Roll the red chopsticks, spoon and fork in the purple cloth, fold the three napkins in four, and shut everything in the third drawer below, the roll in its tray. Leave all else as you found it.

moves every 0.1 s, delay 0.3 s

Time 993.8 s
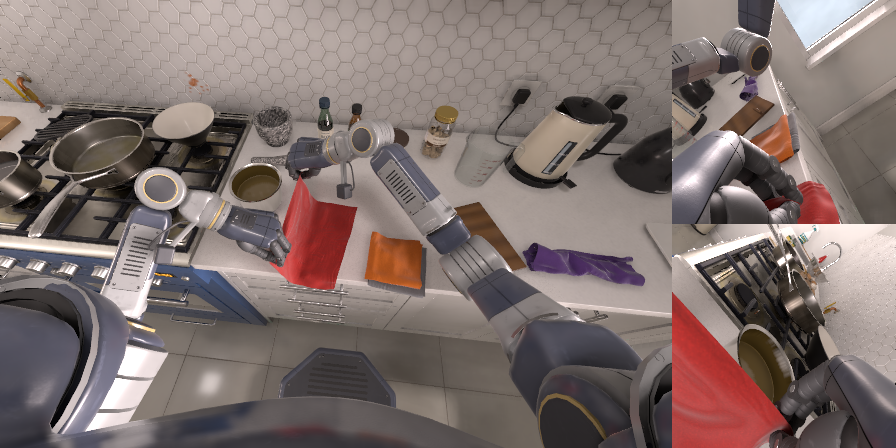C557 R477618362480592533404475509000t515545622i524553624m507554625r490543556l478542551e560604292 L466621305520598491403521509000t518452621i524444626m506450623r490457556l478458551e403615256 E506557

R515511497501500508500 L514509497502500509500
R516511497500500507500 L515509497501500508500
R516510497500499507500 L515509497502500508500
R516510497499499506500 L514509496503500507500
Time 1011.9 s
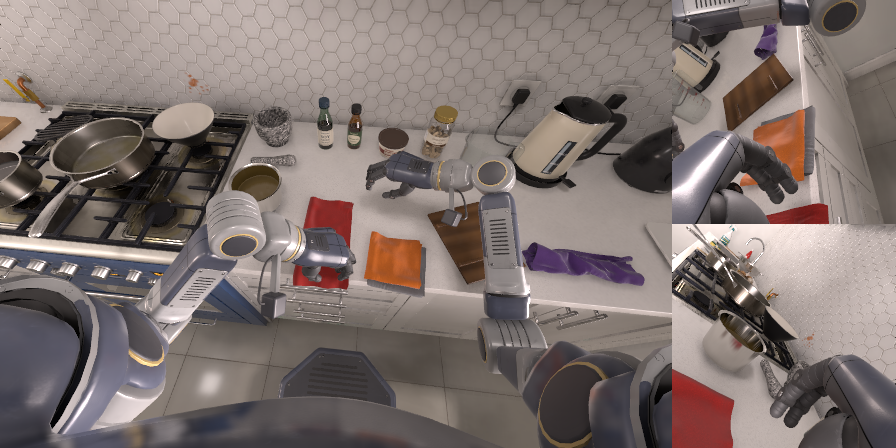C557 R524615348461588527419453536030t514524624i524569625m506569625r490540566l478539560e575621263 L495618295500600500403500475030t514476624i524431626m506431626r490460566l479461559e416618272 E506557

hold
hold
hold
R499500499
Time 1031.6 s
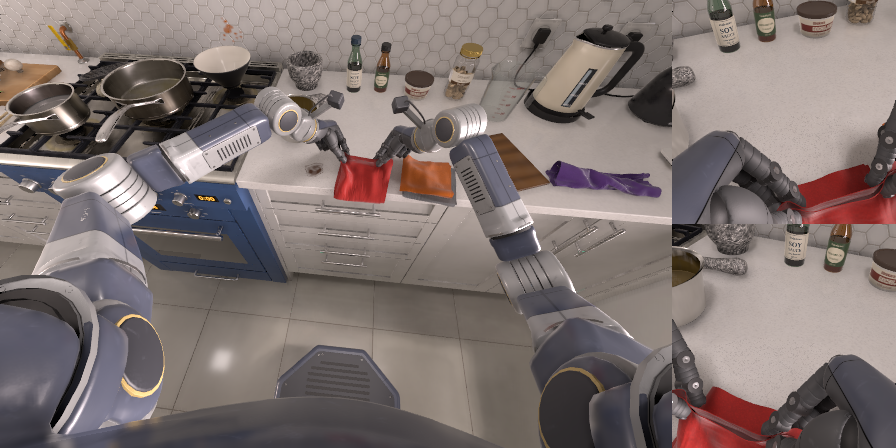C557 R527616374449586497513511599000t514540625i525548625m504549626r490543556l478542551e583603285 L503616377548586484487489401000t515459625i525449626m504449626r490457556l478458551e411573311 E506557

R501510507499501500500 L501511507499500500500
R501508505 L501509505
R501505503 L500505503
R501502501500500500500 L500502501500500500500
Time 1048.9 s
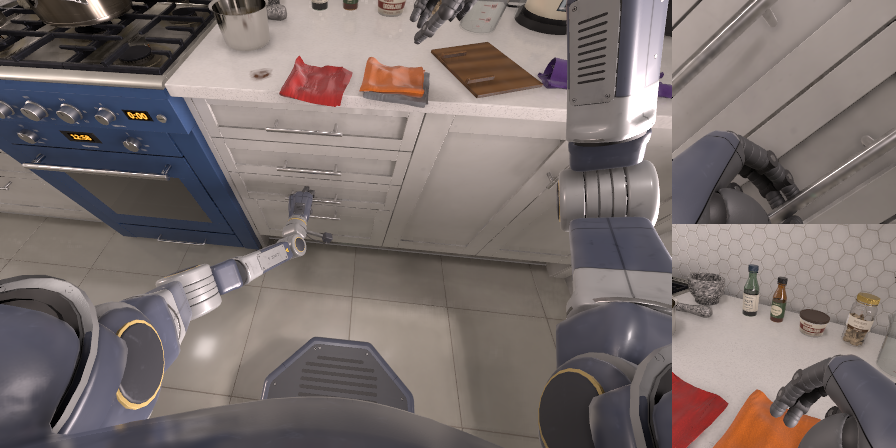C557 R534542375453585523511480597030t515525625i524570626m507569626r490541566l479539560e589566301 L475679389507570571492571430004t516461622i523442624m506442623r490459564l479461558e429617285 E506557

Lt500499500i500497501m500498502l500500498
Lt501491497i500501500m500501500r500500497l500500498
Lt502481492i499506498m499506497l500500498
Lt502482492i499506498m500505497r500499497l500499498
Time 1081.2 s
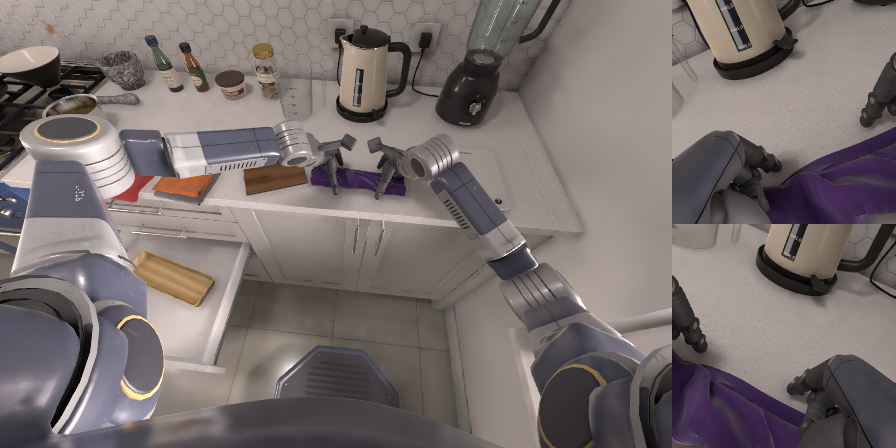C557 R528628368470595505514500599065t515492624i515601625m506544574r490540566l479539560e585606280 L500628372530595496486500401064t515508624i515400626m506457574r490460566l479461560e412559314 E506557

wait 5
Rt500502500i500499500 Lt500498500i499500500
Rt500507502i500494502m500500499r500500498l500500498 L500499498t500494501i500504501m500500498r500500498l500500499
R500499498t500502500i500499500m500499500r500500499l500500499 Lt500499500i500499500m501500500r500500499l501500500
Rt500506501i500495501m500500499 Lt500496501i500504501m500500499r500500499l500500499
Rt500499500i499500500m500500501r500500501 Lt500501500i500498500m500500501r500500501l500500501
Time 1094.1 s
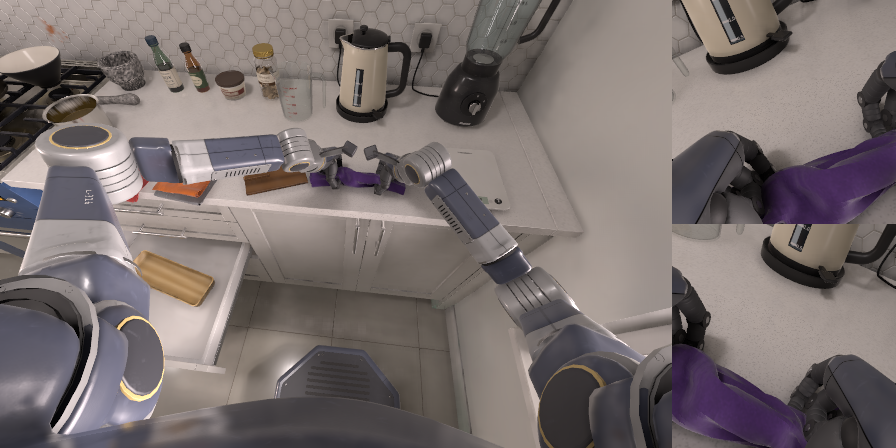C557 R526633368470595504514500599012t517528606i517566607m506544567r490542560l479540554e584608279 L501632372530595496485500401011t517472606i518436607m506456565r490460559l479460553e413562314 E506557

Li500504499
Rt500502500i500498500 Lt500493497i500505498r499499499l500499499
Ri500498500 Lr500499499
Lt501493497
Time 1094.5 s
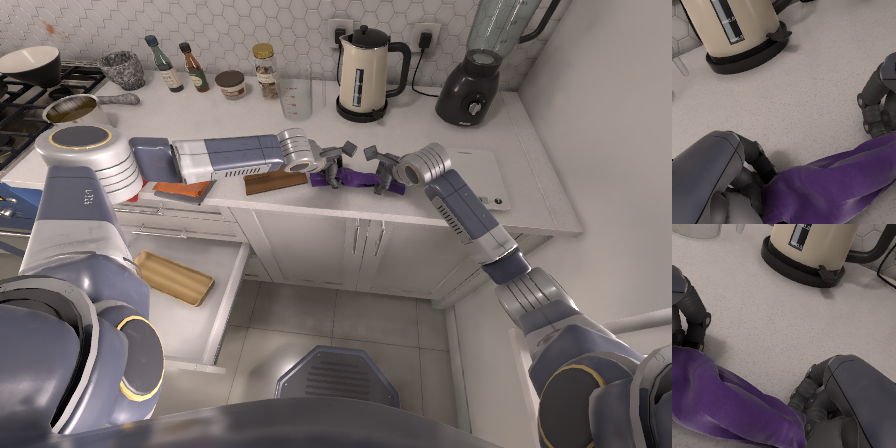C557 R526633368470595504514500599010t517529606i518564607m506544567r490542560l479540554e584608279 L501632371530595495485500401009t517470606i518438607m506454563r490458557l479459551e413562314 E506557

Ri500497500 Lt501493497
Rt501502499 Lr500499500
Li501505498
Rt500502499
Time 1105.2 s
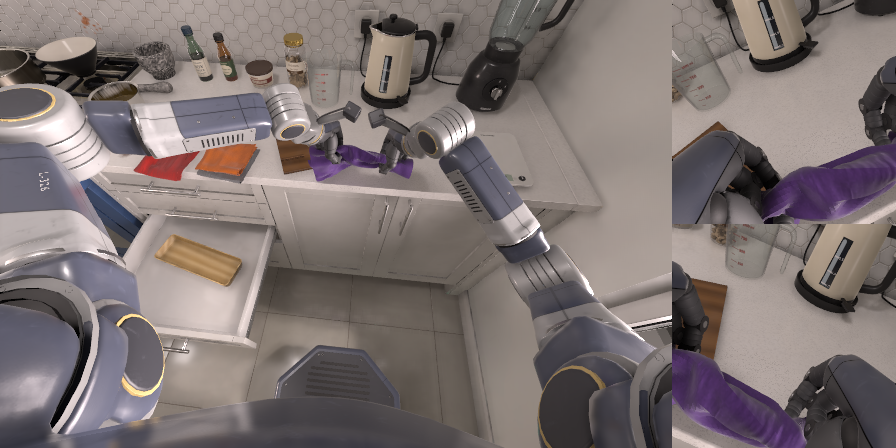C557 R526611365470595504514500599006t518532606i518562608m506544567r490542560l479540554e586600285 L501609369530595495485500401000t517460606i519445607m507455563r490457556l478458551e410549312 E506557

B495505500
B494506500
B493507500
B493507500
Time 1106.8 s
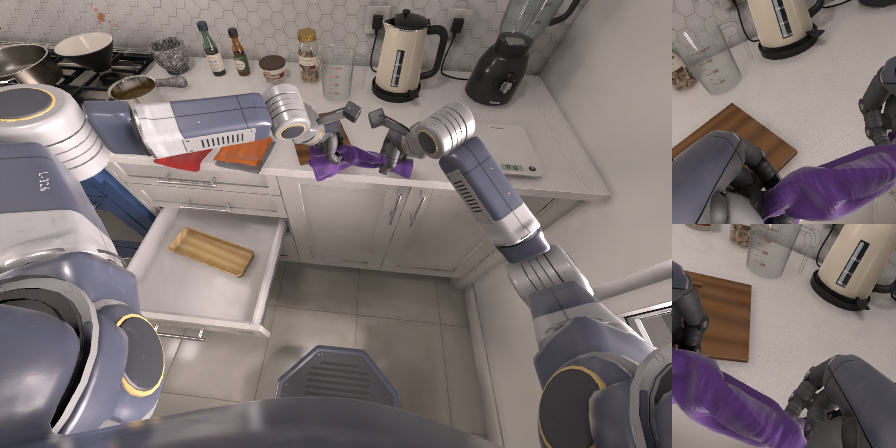C557 R526611365470595504514500599006t518532606i518562608m506544567r490542560l479540554e586600286 L501609369530595496485500401000t517460606i519445607m507455563r490457556l478458551e410549313 E506557

hold
B499502500
B497503500
B495505499
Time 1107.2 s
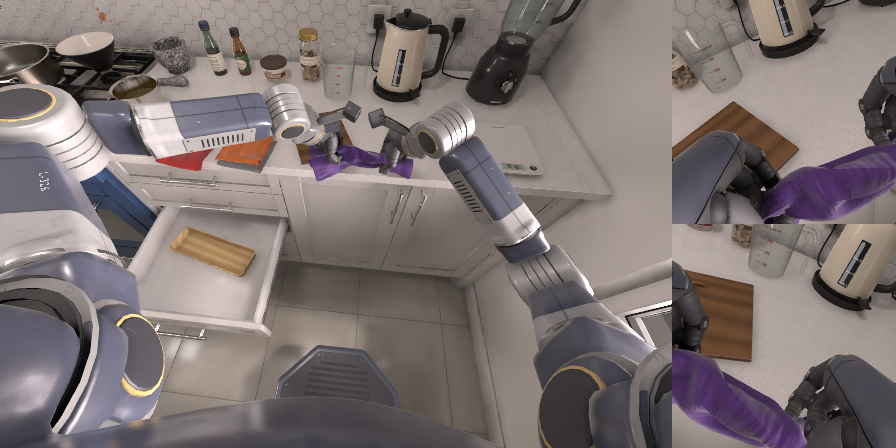C557 R526611365470595504514500599006t518532606i518562608m506544567r490542560l479540554e586600285 L501609369530595495485500401000t517460606i519445607m507455563r490457556l478458551e410549312 E506557

B494506500
B493507500
B493506500
B493506500
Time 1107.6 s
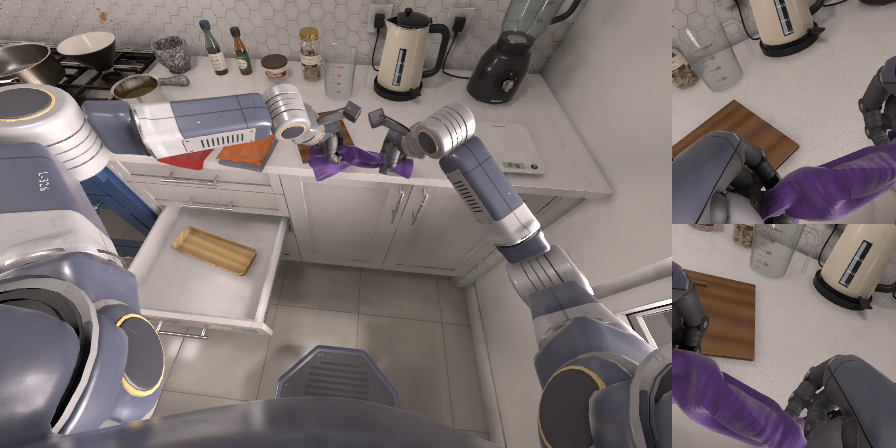C557 R526611365470595504514500599006t518532606i518562608m506544567r490542560l479540554e586600286 L501609368530595495485500401000t517460606i519445607m507455563r490457556l478458551e410548312 E506557

B494506500
B494506500
B495505500
B496504500
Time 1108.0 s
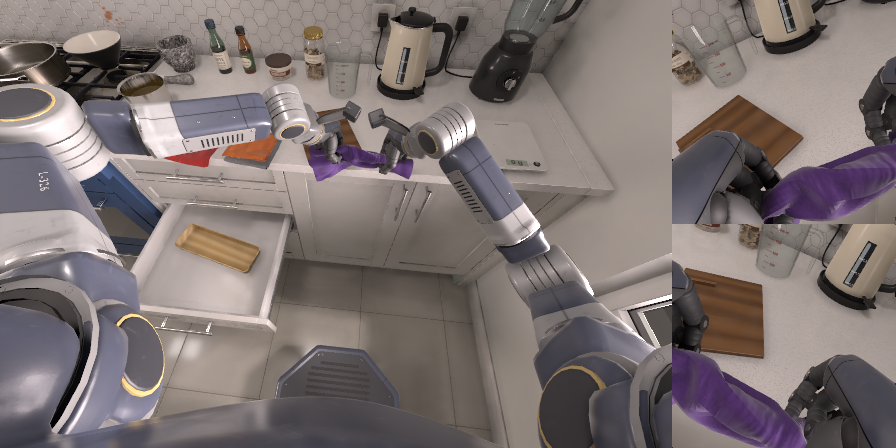C557 R526611365470595504514500599006t518532606i518562608m506544567r490542560l479540554e587600286 L501609369530595496485500401000t517460606i519445607m507455563r490457556l478458551e410548313 E506557

B498503500
hold
hold
B500501500
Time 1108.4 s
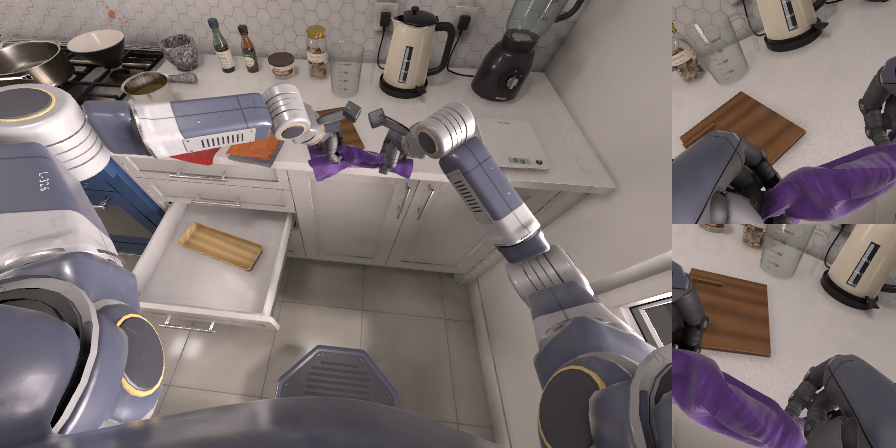C557 R526611365470595504514500599006t518532606i518562608m506544567r490542560l479540554e587600286 L501609369530595496485500401000t517460606i519445607m507455563r490457556l478458551e410549313 E506557

B499503500
B499505500
B499506500
B500507500
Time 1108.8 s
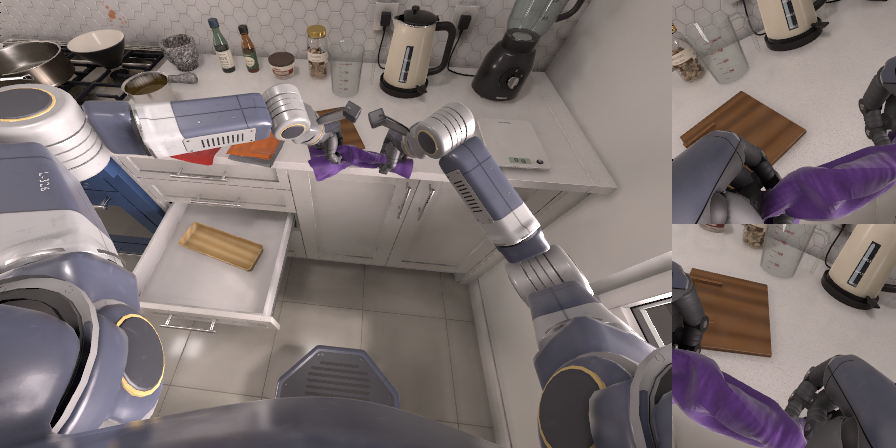C557 R526611365470595504514500599006t518532606i518562608m506544567r490542560l479540554e586600285 L501609368530595495485500401000t517460606i519445607m507455563r490457556l478458551e410549312 E506557

B500508500
B499509500
B499509500
B499510500
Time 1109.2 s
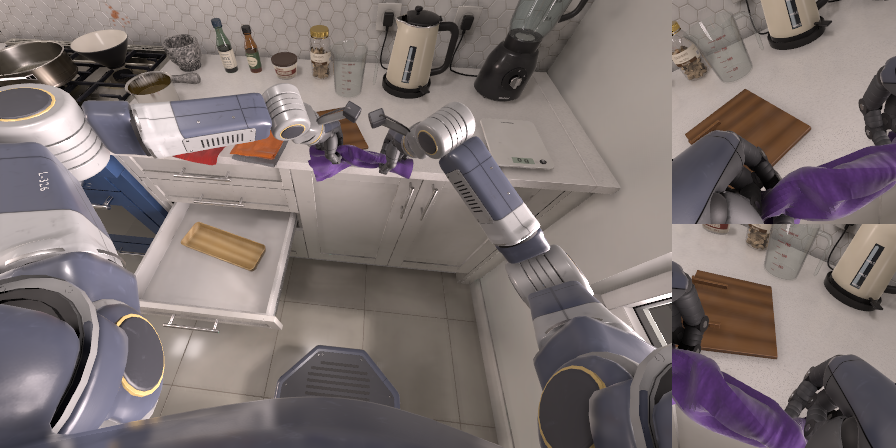C557 R526611365470595504514500599006t518532606i518562608m506544567r490542560l479540554e587600286 L501609369530595496485500401000t517460606i519445607m507455563r490457556l478458551e410549313 E506557

B499510500
B499510500
B499510500
B499511500
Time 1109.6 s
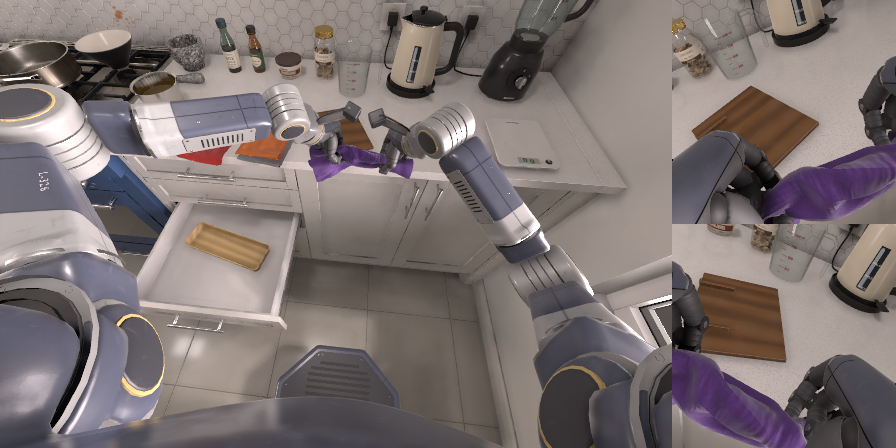C557 R526611365470595504514500599006t518532606i518562608m506544567r490542560l479540554e587600286 L501609368530595496485500401000t517460606i519445607m507455563r490457556l478458551e410549313 E506557

B499510500
B499509500
B499509500
B499508500
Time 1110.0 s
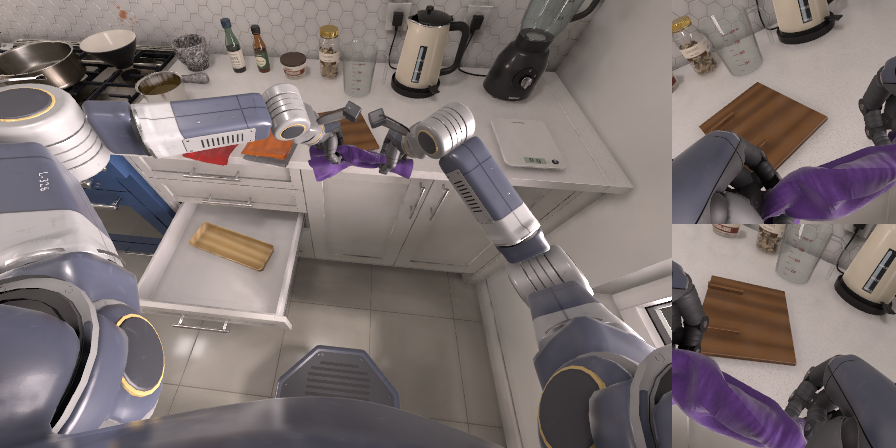C557 R526611365470595504514500599006t518532606i518562608m506544567r490542560l479540554e587600285 L501609368530595495485500401000t517460606i519445607m507455563r490457556l478458551e410549312 E506557

B499507500
B500506500
B500505500
B500503500
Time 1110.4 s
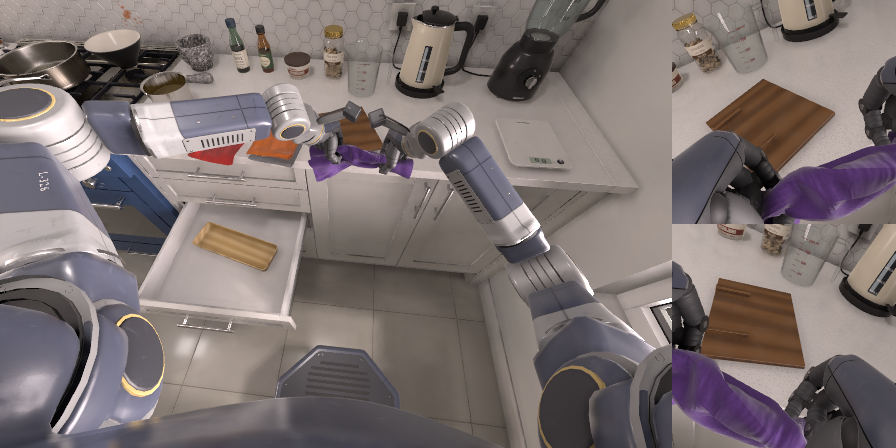C557 R526611365470595504514500599006t518532606i518562608m506544567r490542560l479540554e587600285 L501609368530595495485500401000t517460606i519445607m507455563r490457556l478458551e410549312 E506557

hold
B500501500
hold
B500502500
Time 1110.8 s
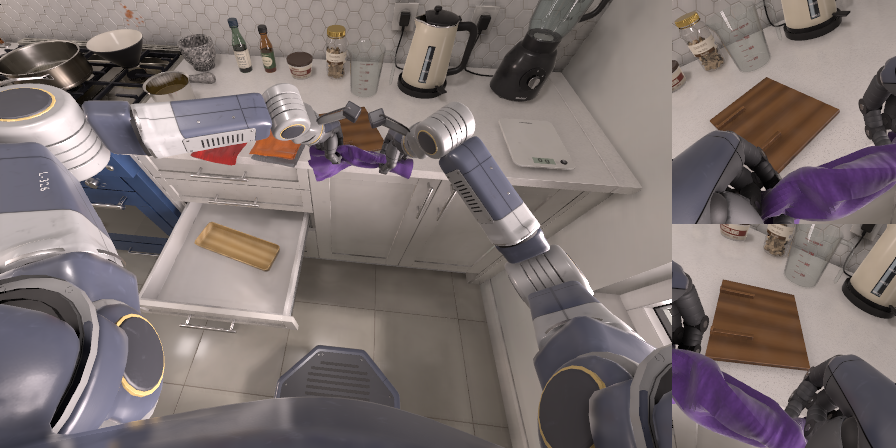C557 R526611365470595504514500599006t518532606i518562608m506544567r490542560l479540554e586600285 L501609368530595495485500401000t517460606i519445607m507455563r490457556l478458551e410549312 E506557

B499503500
B499505500
B499506500
B500507500
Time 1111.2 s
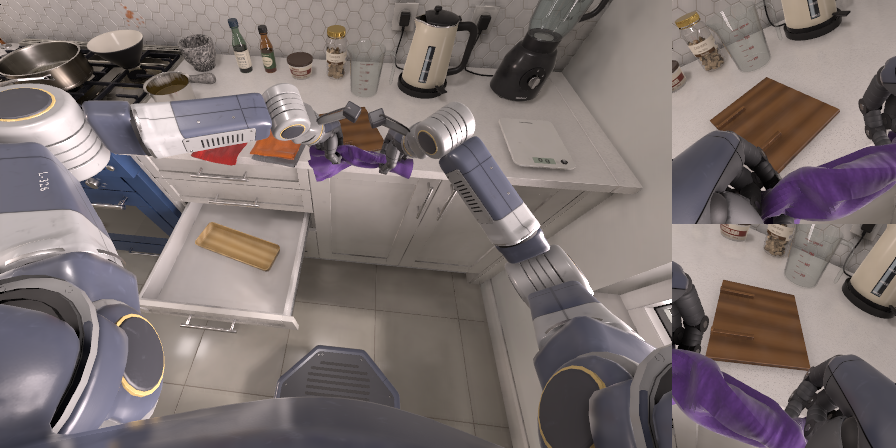C557 R526611365470595504514500599006t518532606i518562608m506544567r490542560l479540554e586600286 L501609368530595496485500401000t517460606i519445607m507455563r490457556l478458551e410549312 E506557

B500508500
B499509500
B499509500
B499509500
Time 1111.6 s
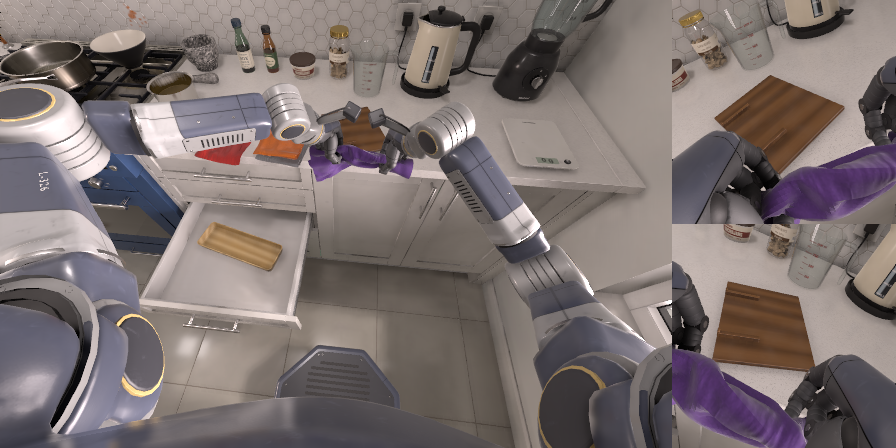C557 R526611365470595504514500599006t518532606i518562608m506544567r490542560l479540554e587600286 L501609369530595496485500401000t517460606i519445607m507455563r490457556l478458551e410549313 E506557

B499510500
B499511500
B499511500
B499510500
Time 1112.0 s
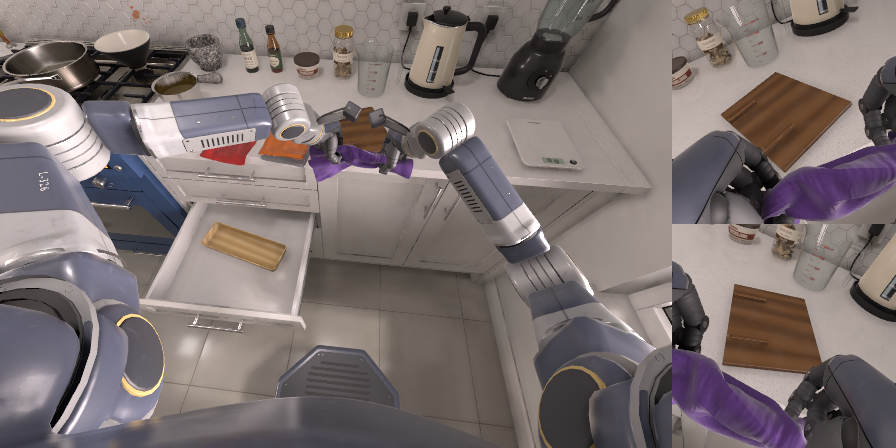C557 R526611365470595504514500599006t518532606i518562608m506544567r490542560l479540554e586600286 L501609368530595496485500401000t517460606i519445607m507455563r490457556l478458551e410549312 E506557

B499510500
B499509500
B499508500
B499508500
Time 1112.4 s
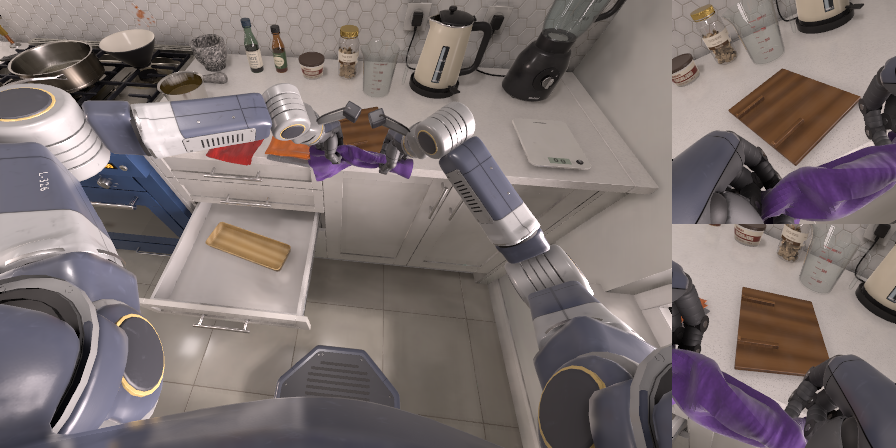C557 R526611365470595504514500599006t518532606i518562608m506544567r490542560l479540554e587600285 L501609368530595495485500401000t517460606i519445607m507455563r490457556l478458551e410549312 E506557

B500507500
B500506500
B500505501
B499504500
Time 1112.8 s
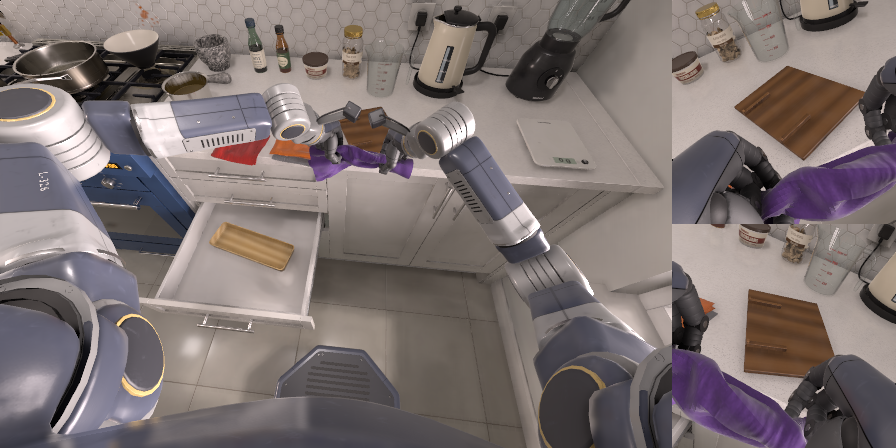C557 R526611365470595504514500599006t518532606i518562608m506544567r490542560l479540554e586600286 L501609368530595496485500401000t517460606i519445607m507455563r490457556l478458551e410549312 E506557

hold
hold
B500501501
B500502500
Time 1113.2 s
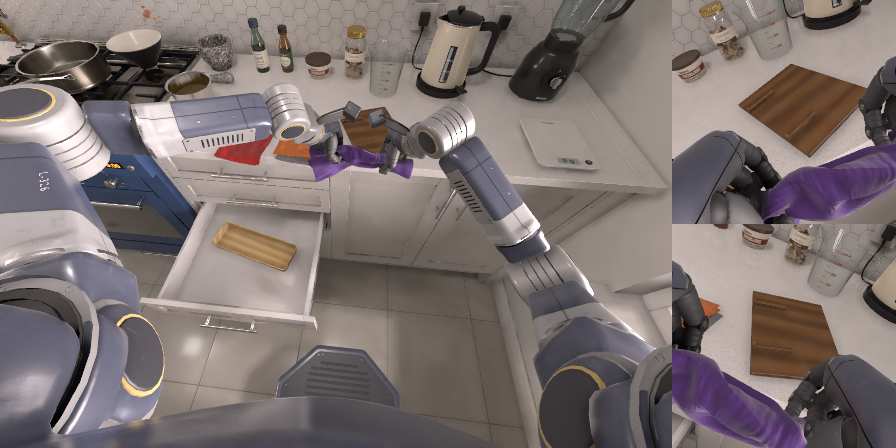C557 R526611365470595504514500599006t518532606i518562608m506544567r490542560l479540554e586600285 L501609368530595495485500401000t517460606i519445607m507455563r490457556l478458551e410548312 E506557

B500503500
B500504500
B499506500
B499507500
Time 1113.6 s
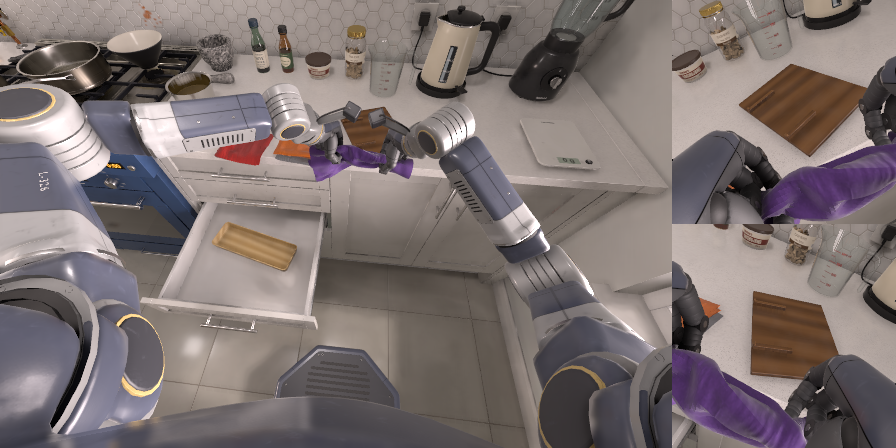C557 R526611365470595504514500599006t518532606i518562608m506544567r490542560l479540554e586600285 L501609368530595495485500401000t517460606i519445607m507455563r490457556l478458551e410549312 E506557

B499508500
B500509500
B499510500
B499510500
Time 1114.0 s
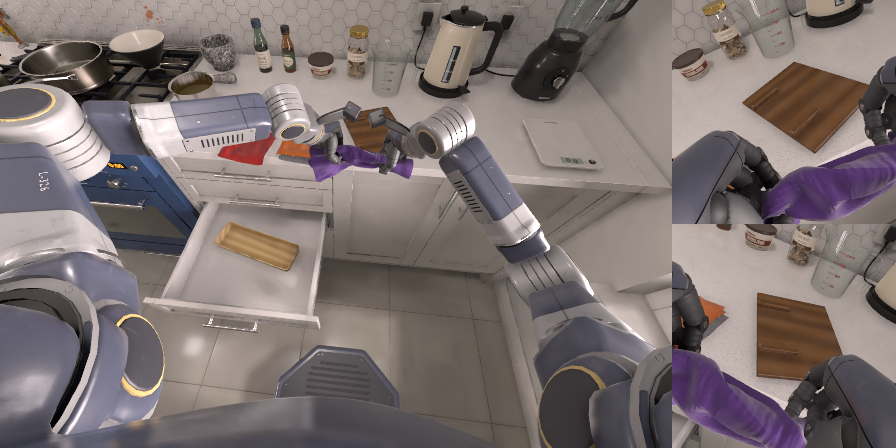C557 R526611365470595504514500599006t518532606i518562608m506544567r490542560l479540554e586600285 L501609368530595496485500401000t517460606i519445607m507455563r490457556l478458551e410549313 E506557

B499510500
B499510500
B499510500
B499510500
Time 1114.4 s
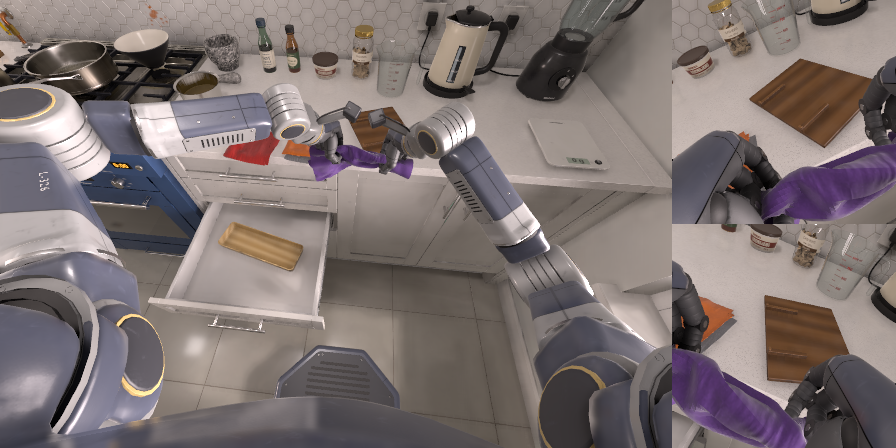C557 R526611365470595504514500599006t518532606i518562608m506544567r490542560l479540554e587600285 L501609368530595495485500401000t517460606i519445607m507455563r490457556l478458551e410548312 E506557

B499510500
B499510500
B499509500
B499508500
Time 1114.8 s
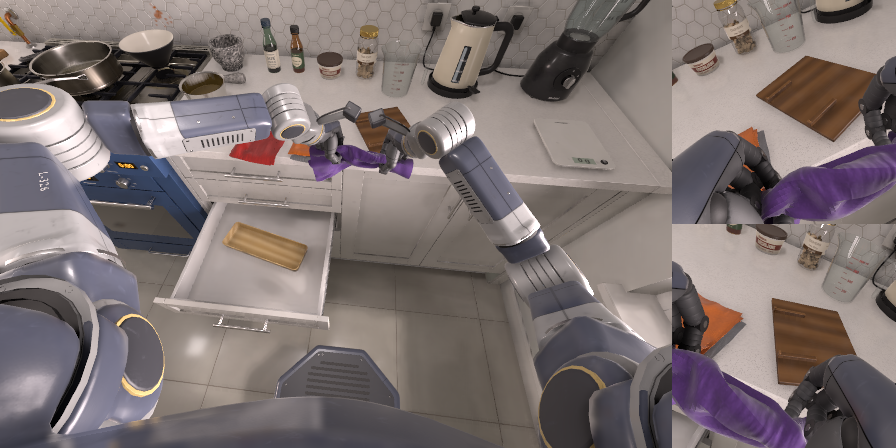C557 R526611365470595504514500599006t518532606i518562608m506544567r490542560l479540554e587600286 L501609368530595496485500401000t517460606i519445607m507455563r490457556l478458551e410549312 E506557

B500507500
B500506500
B500504500
B499503500
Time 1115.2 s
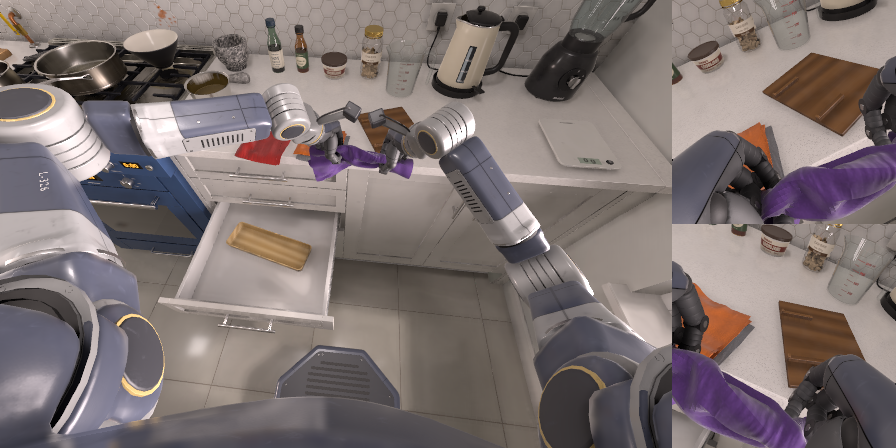C557 R526611365470595504514500599006t518532606i518562608m506544567r490542560l479540554e587600285 L501609368530595496485500401000t517460606i519445607m507455563r490457556l478458551e410549312 E506557

hold
B500501500
B500501501
B500502500
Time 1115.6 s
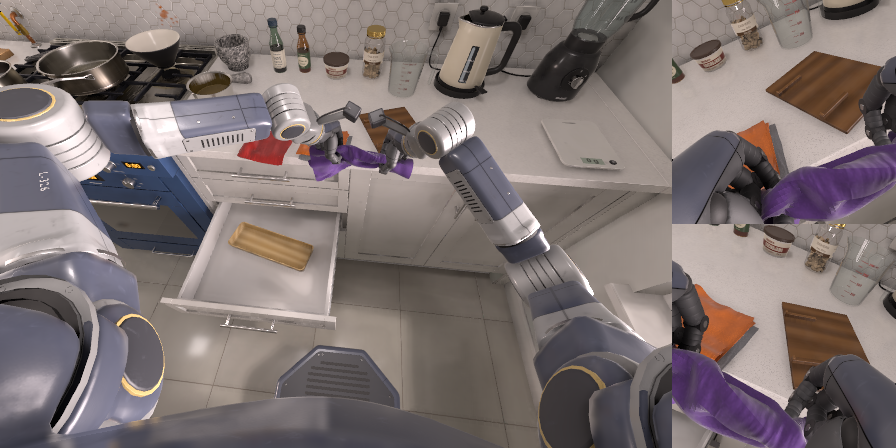C557 R526611365470595504514500599006t518532606i518562608m506544567r490542560l479540554e586600285 L501609368530595495485500401000t517460606i519445607m507455563r490457556l478458551e410549312 E506557

B500503500
B500505500
B499506500
B499507500
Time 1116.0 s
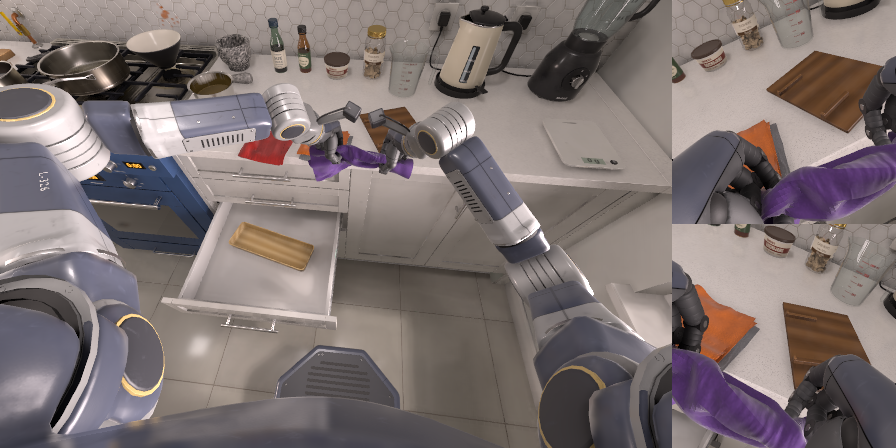C557 R526611365470595504514500599006t518532606i518562608m506544567r490542560l479540554e586600285 L501609368530595496485500401000t517460606i519445607m507455563r490457556l478458551e410549312 E506557

B499508500
B499509500
B499509500
B499510500
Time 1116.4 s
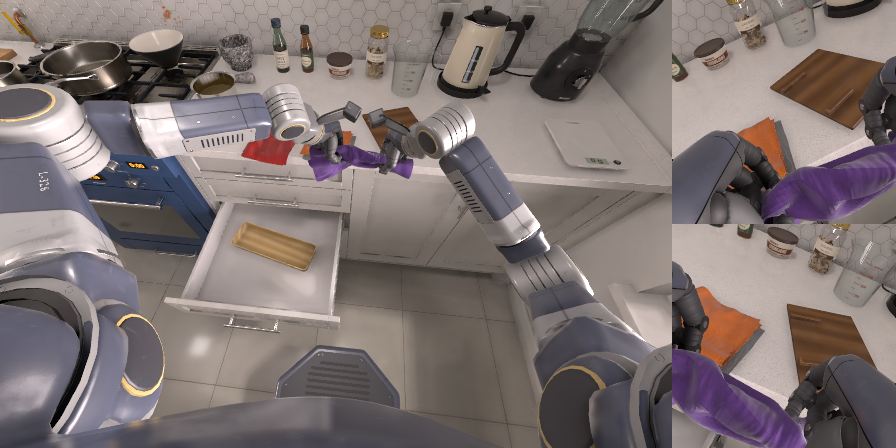C557 R526611365470595504514500599006t518532606i518562608m506544567r490542560l479540554e586600285 L501609368530595496485500401000t517460606i519445607m507455563r490457556l478458551e410549313 E506557

B499510500
B499510500
B499510500
B499511500
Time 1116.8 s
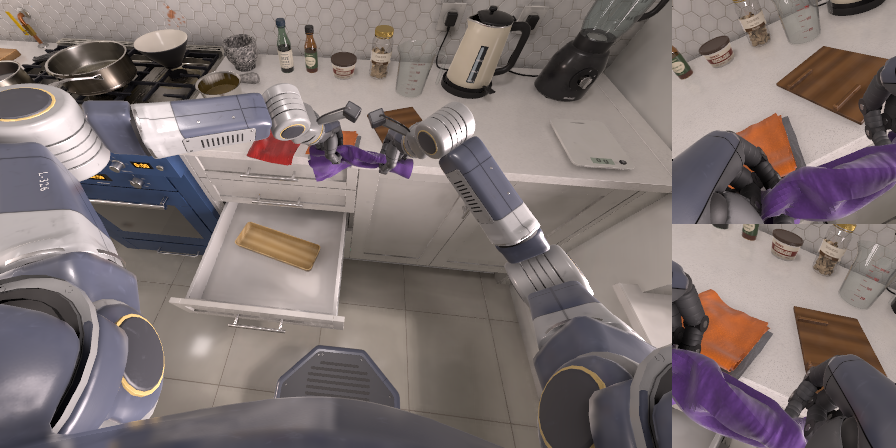C557 R526611365470595504514500599006t518532606i518562608m506544567r490542560l479540554e587600285 L501609368530595496485500401000t517460606i519445607m507455563r490457556l478458551e410549312 E506557

B499510500
B499509500
B500508500
B500508500
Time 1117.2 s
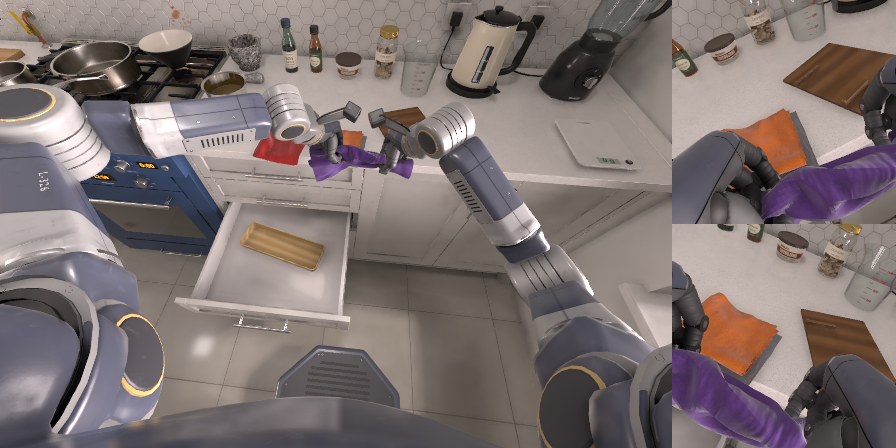C557 R526611365470595504514500599006t518532606i518562608m506544567r490542560l479540554e586600285 L501609368530595496485500401000t517460606i519445607m507455563r490457556l478458551e410549312 E506557

B499507500
B499505500
B500504501
hold
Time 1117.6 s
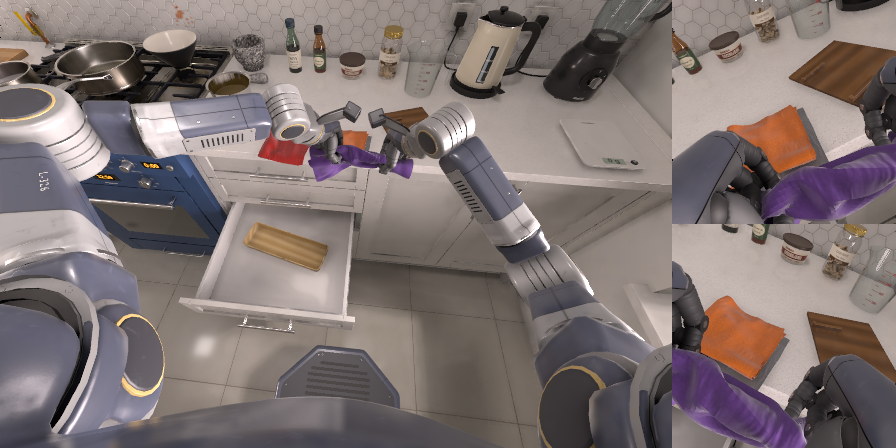C557 R526611365470595504514500599006t518532606i518562608m506544567r490542560l479540554e586600285 L501609368530595495485500401000t517460606i519445607m507455563r490457556l478458551e410549312 E506557

B500502500
hold
hold
B499502500
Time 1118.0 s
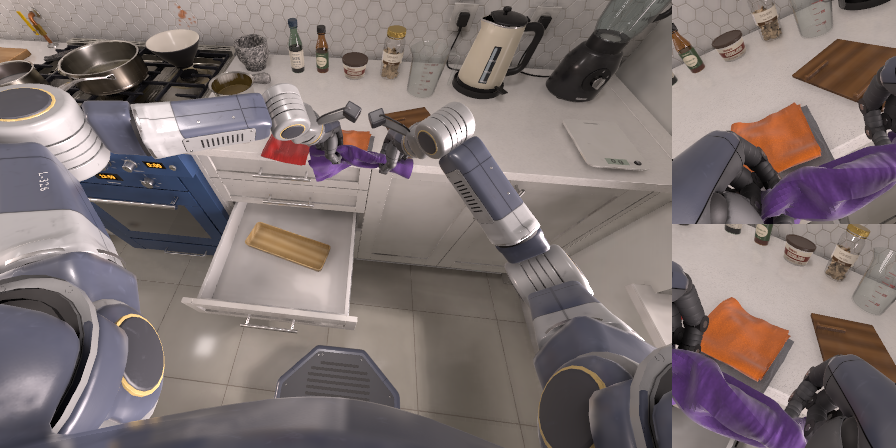C557 R526611365470595504514500599006t518532606i518562608m506544567r490542560l479540554e586600286 L501609369530595496485500401000t517460606i519445607m507455563r490457556l478458551e410549312 E506557

B499504500
B499505500
B500506500
B500507500
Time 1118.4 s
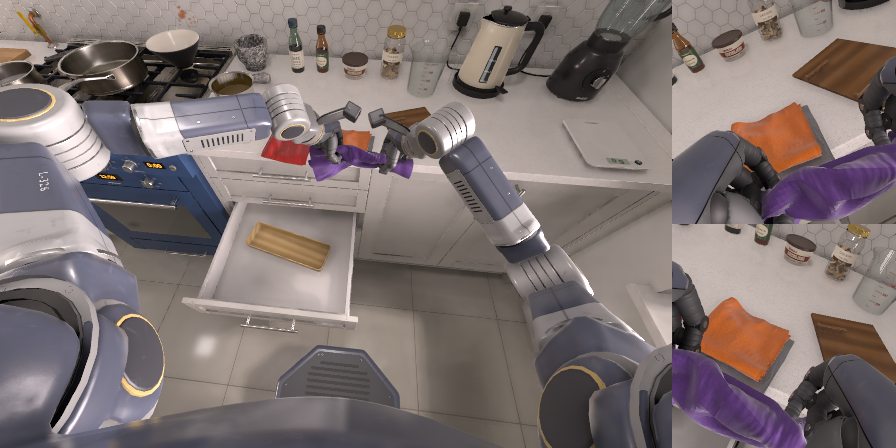C557 R526611365470595504514500599006t518532606i518562608m506544567r490542560l479540554e586600285 L501609368530595495485500401000t517460606i519445607m507455563r490457556l478458551e410548312 E506557

B499508500
B499509500
B499510500
B499510500
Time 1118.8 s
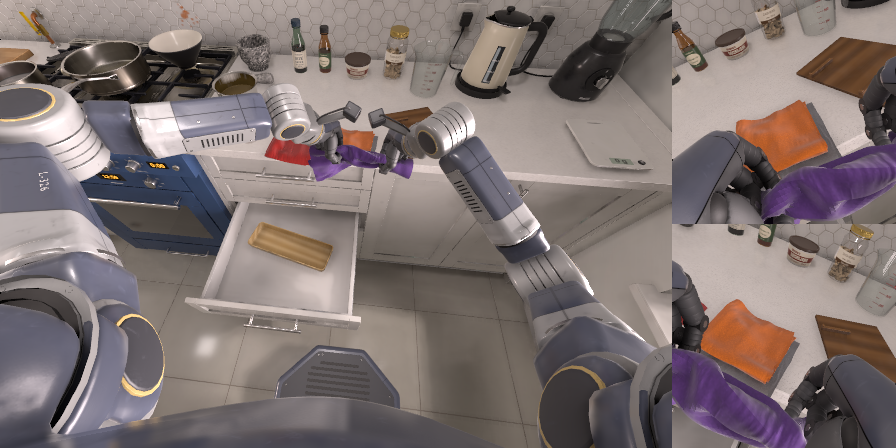C557 R526611365470595504514500599006t518532606i518562608m506544567r490542560l479540554e586600285 L501609369530595496485500401000t517460606i519445607m507455563r490457556l478458551e410549312 E506557

B499510500
B499510500
B499511500
B499511500
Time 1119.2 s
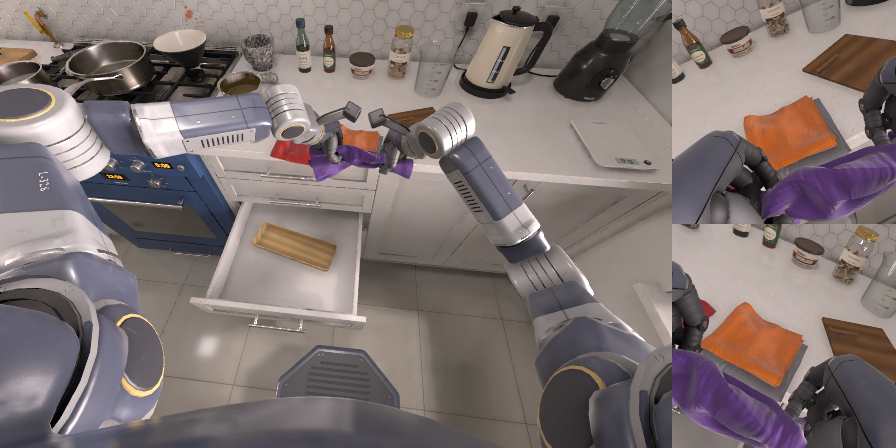C557 R526611365470595504514500599006t518532606i518562608m506544567r490542560l479540554e587600286 L501609368530595496485500401000t517460606i519445607m507455563r490457556l478458551e410549312 E506557

B499510500
B499509500
B499508500
B499508500
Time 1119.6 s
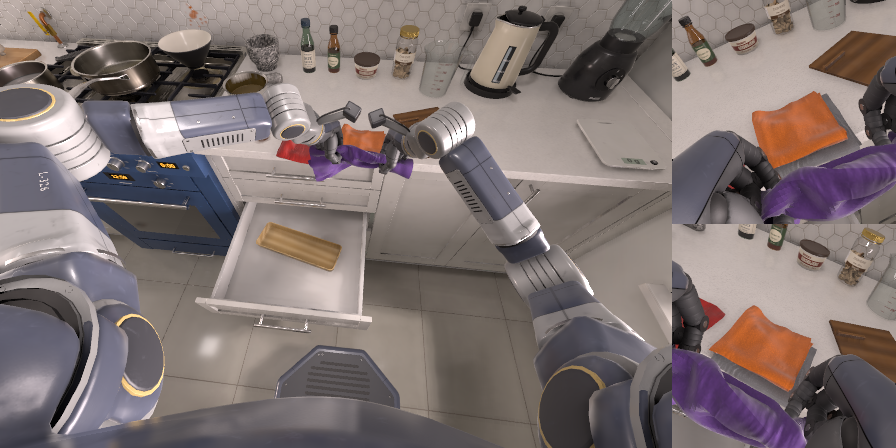C557 R526611365470595504514500599006t518532606i518562608m506544567r490542560l479540554e587600285 L501609368530595496485500401000t517460606i519445607m507455563r490457556l478458551e410549312 E506557

B499507500
B500506500
B500505500
B500504500
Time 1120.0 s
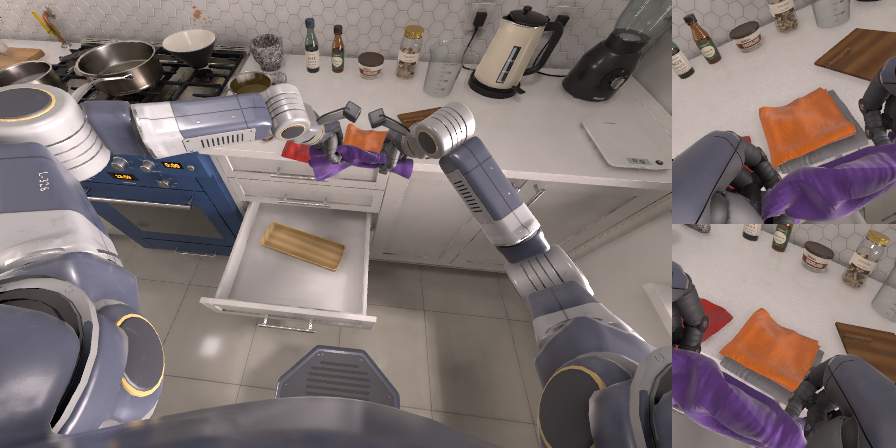C557 R526611365470595504514500599006t518532606i518562608m506544567r490542560l479540554e586600286 L501609368530595495485500401000t517460606i519445607m507455563r490457556l478458551e410549312 E506557

B500503500
hold
hold
B499501500
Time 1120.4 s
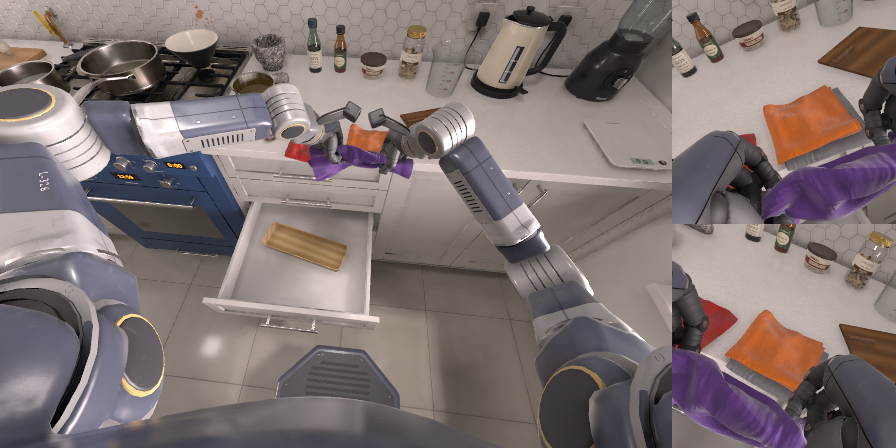C557 R526611365470595504514500599006t518532606i518562608m506544567r490542560l479540554e586600285 L501609368530595495485500401000t517460606i519445607m507455563r490457556l478458551e410549312 E506557

B499503500
B500504500
B500506500
B499507500
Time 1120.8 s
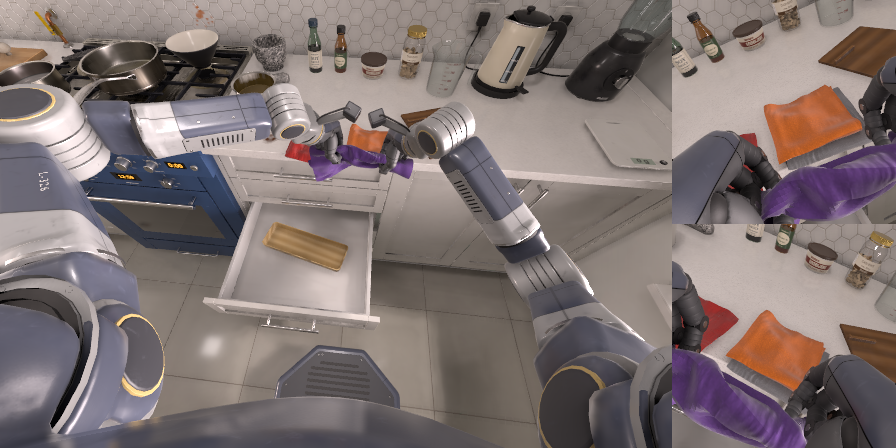C557 R526611365470595504514500599006t518532606i518562608m506544567r490542560l479540554e586600285 L501609368530595495485500401000t517460606i519445607m507455563r490457556l478458551e410548312 E506557

B499508500
B499508501
B499509500
B499510500
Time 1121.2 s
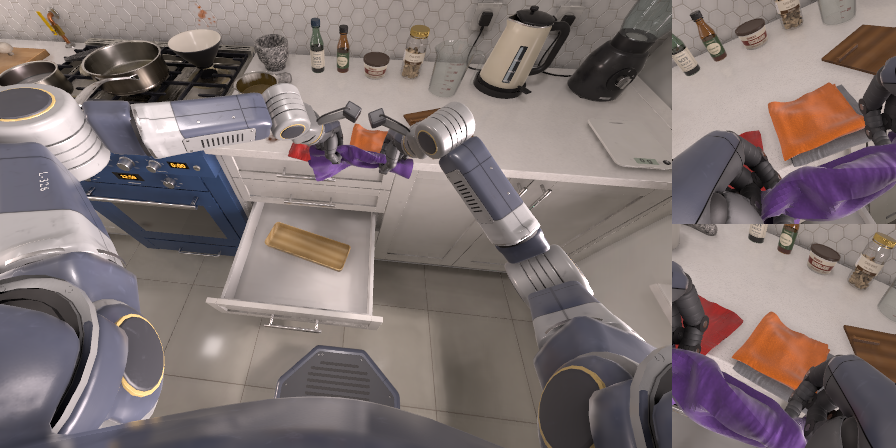C557 R526611365470595504514500599006t518532606i518562608m506544567r490542560l479540554e586600285 L501609368530595495485500401000t517460606i519445607m507455563r490457556l478458551e410548312 E506557

B499510500
B499510500
B499510500
B499510500
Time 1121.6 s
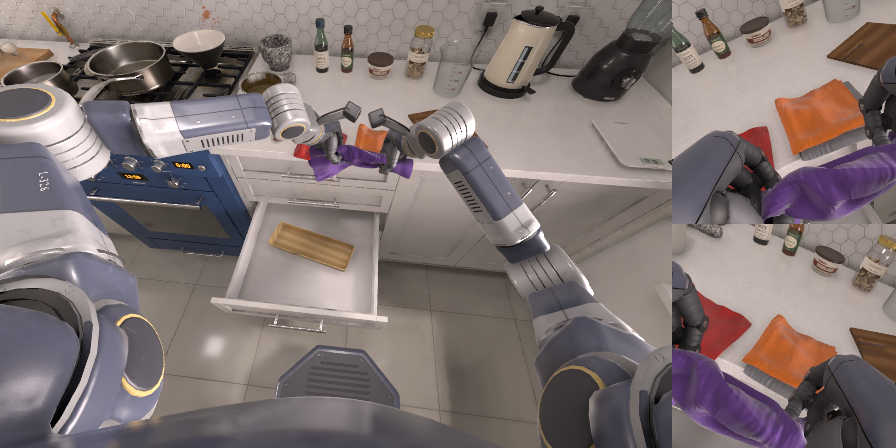C557 R526611365470595504514500599006t518532606i518562608m506544567r490542560l479540554e586600286 L501609368530595496485500401000t517460606i519445607m507455563r490457556l478458551e410549313 E506557

B499510500
B499510500
B499509500
B500507500
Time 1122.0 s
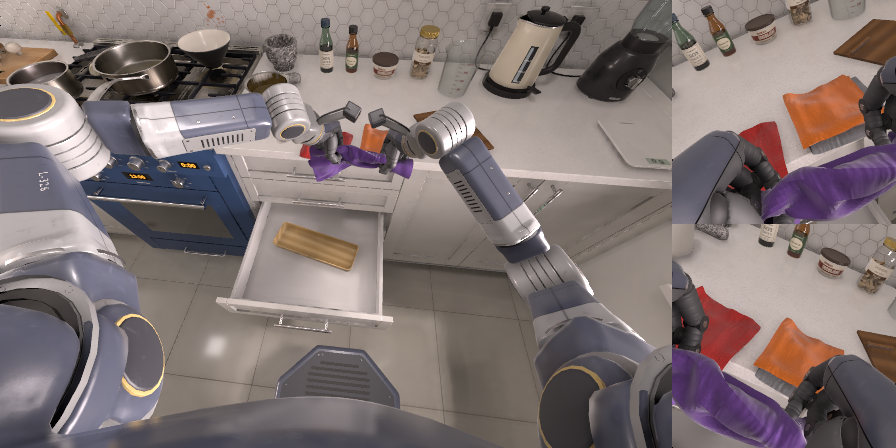C557 R526611365470595504514500599006t518532606i518562608m506544567r490542560l479540554e587600285 L501609368530595496485500401000t517460606i519445607m507455563r490457556l478458551e410549312 E506557

B500506500
B500505500
B499504500
B499503500
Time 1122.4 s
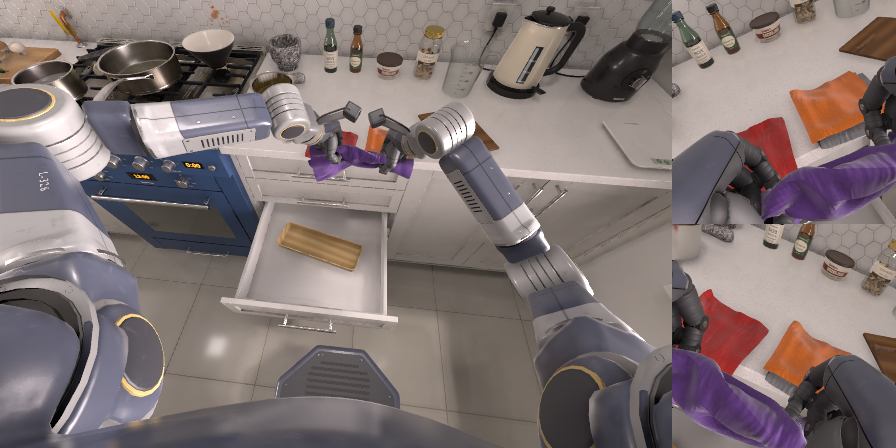C557 R526611365470595504514500599006t518532606i518562608m506544567r490542560l479540554e587600286 L501609369530595496485500401000t517460606i519445607m507455563r490457556l478458551e410549313 E506557

hold
B500501500
B500502500
B500505500
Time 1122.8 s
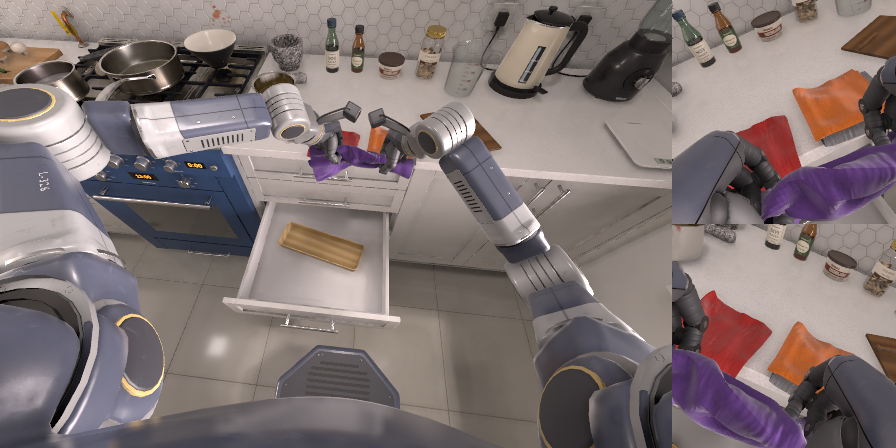C557 R526611365470595504514500599006t518532606i518562608m506544567r490542560l479540554e586600285 L501609368530595495485500401000t517460606i519445607m507455563r490457556l478458551e410549312 E506557

B500507500
B499508500
B499509500
B499510500
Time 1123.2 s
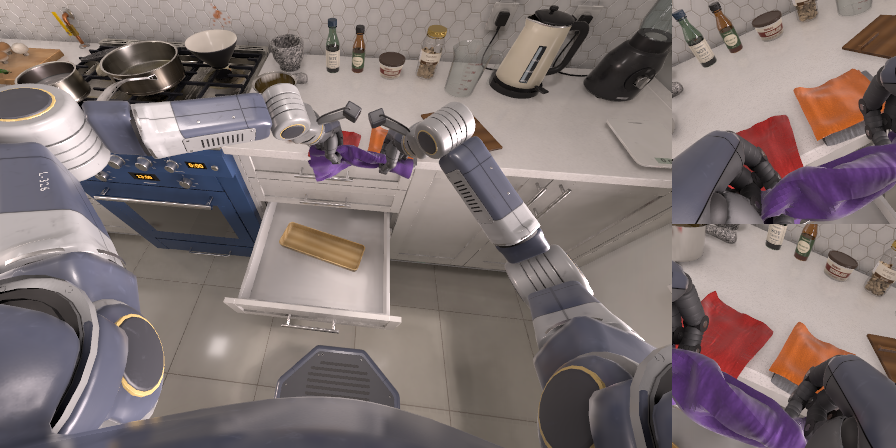C557 R526611365470595504514500599006t518532606i518562608m506544567r490542560l479540554e586600285 L501609368530595495485500401000t517460606i519445607m507455563r490457556l478458551e409549312 E506557

B499509500
B499508500
B500506501
B500505500
